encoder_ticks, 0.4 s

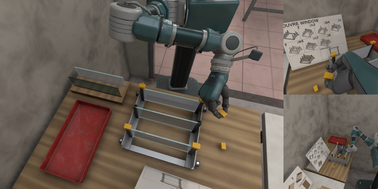R joints 121 27 -104 122 -117 88 -21, 529 19 195, 49 42 -77, 65 -76 -1, 5, tips 15 33 124, 15 61 125, 7 45 63, -10 43 56, -22 42 51. Torso joints 591. Camera 766 -203 731, -48 -8 -87, -6 100 -6
3423,2354,868,3431,716,3052,1812,5,15,33,124,15,61,125,7,45,63,-10,43,56,-22,42,51,591

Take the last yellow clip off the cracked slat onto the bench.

3419,2178,847,3327,817,3191,2018,0,16,47,119,17,48,121,7,44,64,-10,42,56,-21,41,51,590
